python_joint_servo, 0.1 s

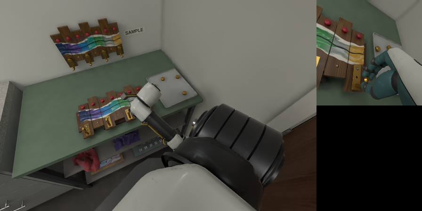R joints -5 13 122 -14 -90 44, 379 -348 99, 1 -1 -100, 73 -68 2, 8, tips 15 33 125, 24 56 125, 7 56 125, -10 43 56, -22 42 51. Torso joints 441. Base. Head -48 54. Camera 40 -58 685, 40 -43 -81, -74 -67 0
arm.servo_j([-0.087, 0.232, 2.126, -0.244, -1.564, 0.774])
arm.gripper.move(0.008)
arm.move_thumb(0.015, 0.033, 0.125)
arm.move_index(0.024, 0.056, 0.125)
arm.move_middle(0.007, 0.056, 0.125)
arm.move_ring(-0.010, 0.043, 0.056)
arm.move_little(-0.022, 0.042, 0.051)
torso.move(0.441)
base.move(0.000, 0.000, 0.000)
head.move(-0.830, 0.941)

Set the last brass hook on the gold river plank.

arm.servo_j([-0.093, 0.233, 2.123, -0.244, -1.556, 0.778])
arm.gripper.move(0.000)
arm.move_thumb(0.016, 0.044, 0.122)
arm.move_index(0.022, 0.051, 0.124)
arm.move_middle(0.006, 0.050, 0.123)
arm.move_ring(-0.010, 0.043, 0.057)
